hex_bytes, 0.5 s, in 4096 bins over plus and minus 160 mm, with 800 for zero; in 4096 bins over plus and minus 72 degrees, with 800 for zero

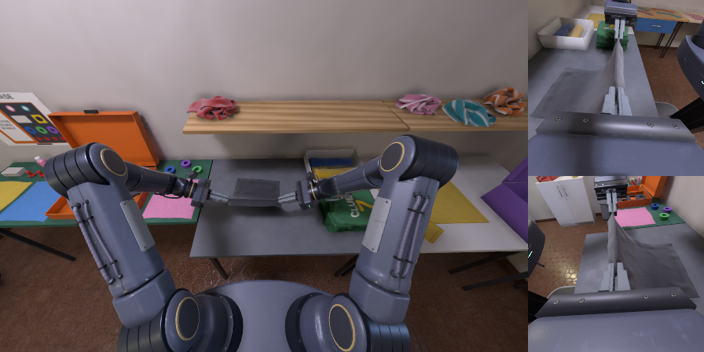R 73 605 409, -89 45 2, 2 0 100, 4. L -160 602 413, 90 44 -1, -2 0 -100, 4. Base. Head 0 48. Camera 774, 0 74 67, 100 0 0

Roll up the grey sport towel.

C238E95E98239487FCFFFC377466048199467F8FFF800800800800800
